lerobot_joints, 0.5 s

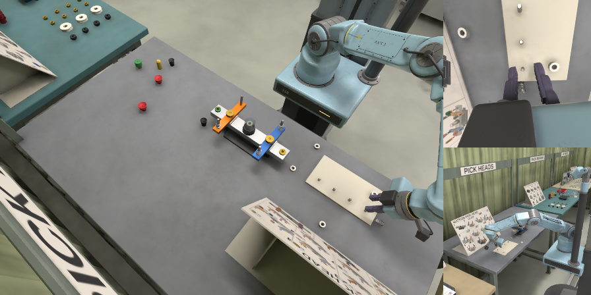R joints -64 58 -36 65 -21 95 91, 508 398 54, 5 -45 -89, -99 -12 0, 26. Torso joints 481. Base. Camera 951 228 775, -40 -31 -86, -63 78 1
{"j1.pos": -64.2, "j2.pos": 57.8, "j3.pos": -35.7, "j4.pos": 64.5, "j5.pos": -21.1, "j6.pos": 94.7, "j7.pos": 91.3, "grip.pos": 36, "t1.pos": 481.1, "forward.pos": 0.0, "left.pos": 0.0, "turn_left.pos": 0.0}

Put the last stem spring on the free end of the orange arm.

{"j1.pos": -62.4, "j2.pos": 67.7, "j3.pos": -35.9, "j4.pos": 45.1, "j5.pos": -27.6, "j6.pos": 110.9, "j7.pos": 87.7, "grip.pos": 36, "t1.pos": 481.2, "forward.pos": 0.0, "left.pos": 0.1, "turn_left.pos": 0.0}
